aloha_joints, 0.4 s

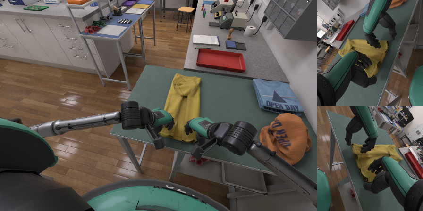R joints 20 46 -51 133 27 -69 27, 330 -52 933, 0 -1 -100, 77 64 -1, 42, tips 15 18 124, 21 75 125, 4 75 125, -13 76 122, -27 78 109. L joints 25 54 -57 135 27 -64 35, 328 69 935, 0 -1 -100, -80 60 -1, 42, tips 15 -19 125, 21 -75 126, 4 -76 125, -13 -75 122, -28 -77 110. Torso joints 363. Base. Head 15 50. Camera 86 20 1414, 60 17 -78, 26 -97 -1
[0.434, 0.934, -0.995, 2.361, 0.475, -1.122, 0.611, 0.44, 0.015, -0.019, 0.125, 0.021, -0.075, 0.126, 0.004, -0.076, 0.125, -0.013, -0.075, 0.122, -0.028, -0.077, 0.110, 0.344, 0.805, -0.896, 2.323, 0.474, -1.199, 0.470, 0.44, 0.015, 0.018, 0.124, 0.021, 0.075, 0.125, 0.004, 0.075, 0.125, -0.013, 0.076, 0.122, -0.027, 0.078, 0.109, 0.363, 0.000, 0.000, 0.000, 0.263, 0.872]

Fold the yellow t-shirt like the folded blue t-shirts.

[0.399, 0.930, -1.013, 2.326, 0.422, -1.066, 0.612, 0.43, 0.015, -0.018, 0.125, 0.021, -0.075, 0.126, 0.004, -0.076, 0.125, -0.013, -0.075, 0.122, -0.028, -0.077, 0.109, 0.316, 0.804, -0.913, 2.290, 0.433, -1.146, 0.465, 0.44, 0.015, 0.018, 0.124, 0.021, 0.075, 0.125, 0.004, 0.075, 0.125, -0.013, 0.076, 0.122, -0.028, 0.078, 0.109, 0.363, 0.000, 0.000, 0.000, 0.263, 0.872]
